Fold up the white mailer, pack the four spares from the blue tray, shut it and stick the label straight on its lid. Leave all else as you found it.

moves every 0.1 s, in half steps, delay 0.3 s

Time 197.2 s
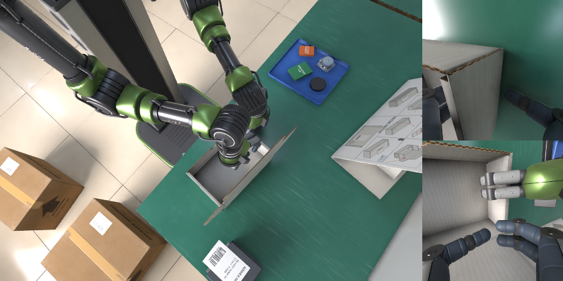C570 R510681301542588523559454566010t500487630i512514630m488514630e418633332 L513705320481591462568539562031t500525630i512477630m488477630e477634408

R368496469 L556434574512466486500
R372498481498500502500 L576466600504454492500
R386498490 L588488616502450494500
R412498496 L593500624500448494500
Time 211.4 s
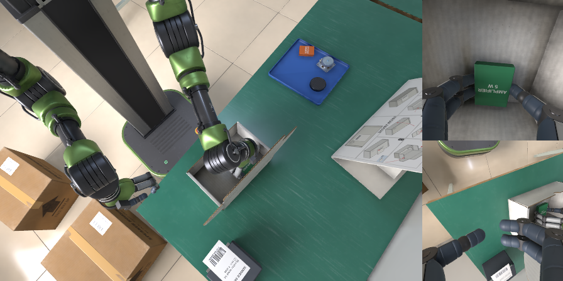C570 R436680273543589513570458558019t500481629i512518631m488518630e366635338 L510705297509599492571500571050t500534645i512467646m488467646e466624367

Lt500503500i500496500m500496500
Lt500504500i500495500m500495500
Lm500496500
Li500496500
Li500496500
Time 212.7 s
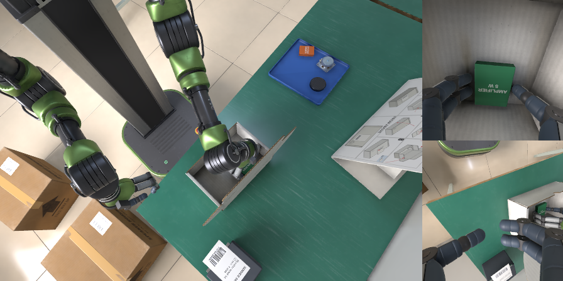C570 R436680273543589513570458558019t500481629i512518631m488518630e366635338 L510706297508599492571500571062t500540645i512460646m488461647e466624367

L500474502
L500426502i500499500
L504384506i500501500
L510366516
L526378532t500507500i500495500m500493500
L546402552502498502500i500494500
L568428574
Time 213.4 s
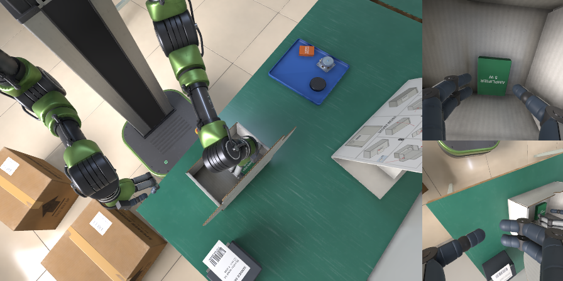C570 R436680273543589513570458558019t500481629i512518631m488518630e366635338 L510697297509599491571500571063t500540645i512460646m488461647e465626370

L586450592504496504500
L596468604504496504500
L602480612504496504500
L604488614504496502500
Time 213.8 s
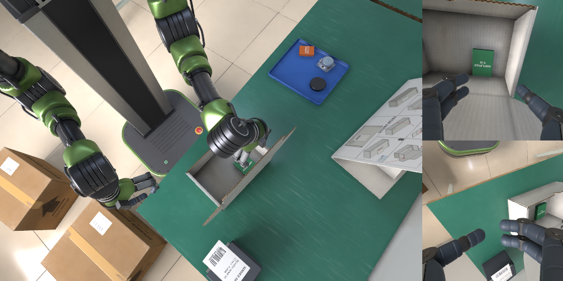C570 R436680273543589513570458558019t500481629i512518631m488518630e366635338 L516679304508599492570500571074t500546645i512455646m488455647e465628376

L604494614504496502500
L604500614504496502500
L604504614504496502500
L604510614504496502500
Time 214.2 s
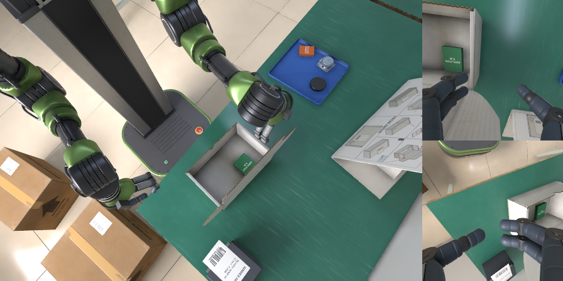C570 R436680273543589513570458558019t500481629i512518631m488518630e366635338 L533675322505600494569501573075t500547645i512454646m488454647e469630383

L604516614506496502500
L604520612504496502500
L602524612504496502500
L600530608504496502500
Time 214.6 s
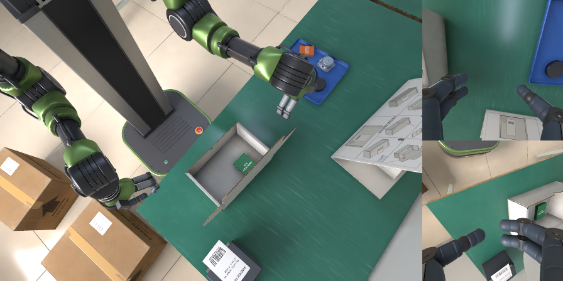C570 R436680273543589513570458558019t500481629i512518631m488518630e366635338 L550676341503600496567501574075t500547645i512454646m488454647e473630389

L594540604504494502500
L584550592504496502500
L566560574
L544558550502498500500
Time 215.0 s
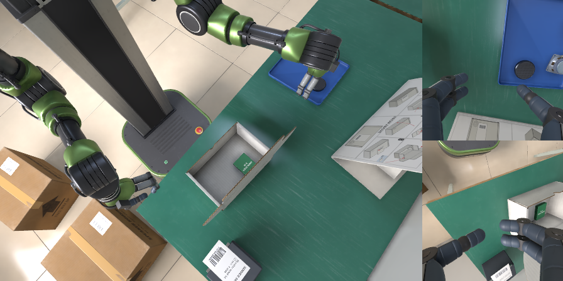C570 R436680273543589513570458558019t500481629i512518631m488518630e366635338 L567680359501600498566501576075t500547645i512454646m488454647e480629392

L522552528
L508536510
hold
L498506500
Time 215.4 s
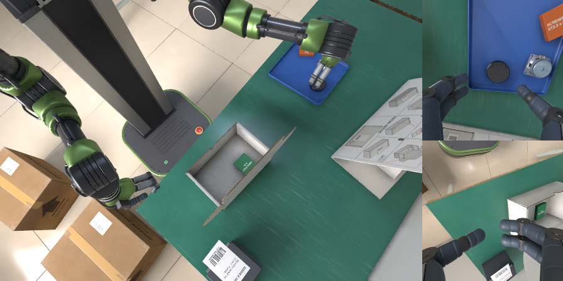C570 R437680273543590513570458558019t500481629i512518631m488518630e366635338 L579689373500600500564501577075t500547645i512454646m488454647e489626393

hold
hold
hold
L500522500
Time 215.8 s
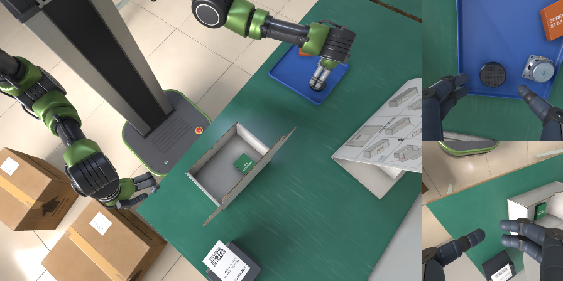C570 R436680273543590513570458558019t500481629i512518631m488518630e366635338 L580694374500600500564500577075t500547645i512454646m488454647e490625393

L500546500
L500560502
L498556502
L498544502
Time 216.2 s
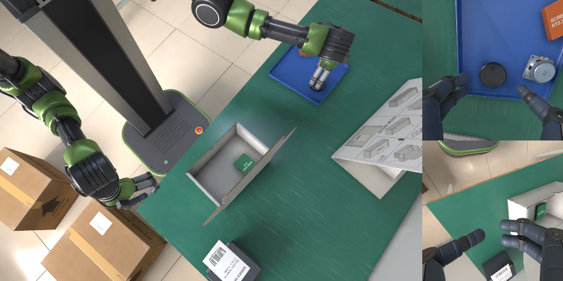C570 R436680273543590513570458558019t500481629i512518631m488518630e366635338 L580695374500600500564500577075t500547645i512454646m488454647e490625393

L496530500
L498516500
hold
hold
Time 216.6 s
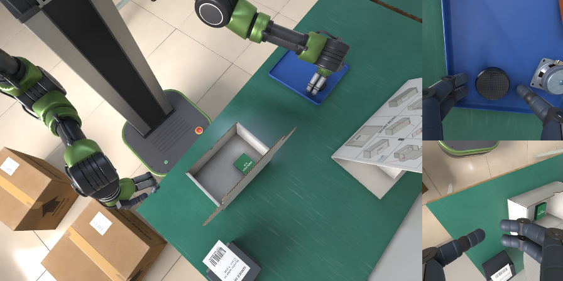C570 R437680273543590513570458558019t500481629i512518631m488518630e366635338 L581705374500600500564500577075t500547645i512454646m488454647e492624392

Lt500495500i500505500m500504500
Lt500494500m500505500
Li500505500m500505500
Lt500495500i500505500m500505500
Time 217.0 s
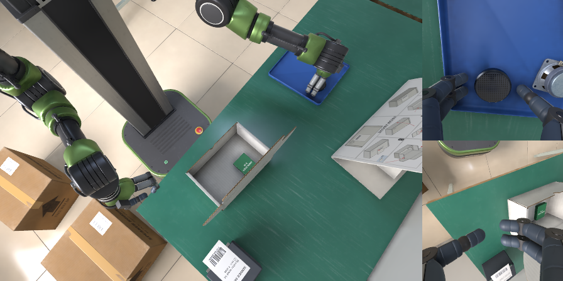C570 R436680273543589513570458558019t500481629i512518631m488518630e366635338 L581706374500600500564500577075t500547645i512454646m488454646e493623392

Lt500495500i500505500m500505500
Lt500495500i500505500m500505500
Lt500495500i500505500m500505500
Lt500495500i500505500m500505500
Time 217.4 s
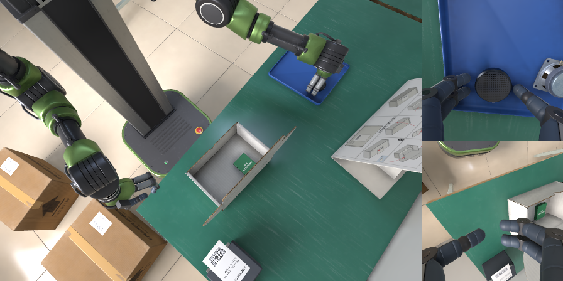C570 R436680273543589513570458558019t500481629i512518631m488518630e366635338 L581706374500600500564500577065t500540645i512459646m488458646e493623392

Lt500495500i500505500m500505500
Lt500495500i500505500m500505500
Lt500500501i500500501m500505500
Lt500499500i500501500m500501500
